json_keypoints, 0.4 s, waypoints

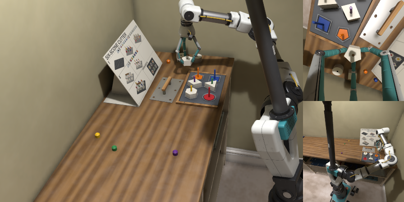R 683 -374 96, 1 0 -100, 98 19 1, 47, tips 0 -30 199, 26 16 199, -26 15 199. Base. Camera -120 1110 1074, 47 -66 -59, -84 -53 -7
{"arm": {"points": [682.0, -374.4, 215.6, 650.6, -380.4, 95.2, 716.3, -367.6, 96.0], "thumb": [0.0, -29.5, 198.8], "index": [25.6, 15.5, 198.9], "middle": [-26.1, 15.1, 199.0]}, "base": [0.0, 0.0, 0.000]}

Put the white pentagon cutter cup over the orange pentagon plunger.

{"arm": {"points": [613.0, -359.3, 232.0, 587.1, -365.4, 112.0, 638.3, -352.1, 112.0], "thumb": [0.0, -16.1, 196.0], "index": [10.4, 5.5, 194.8], "middle": [-10.8, 4.4, 194.8]}, "base": [0.3, 0.6, 0.001]}
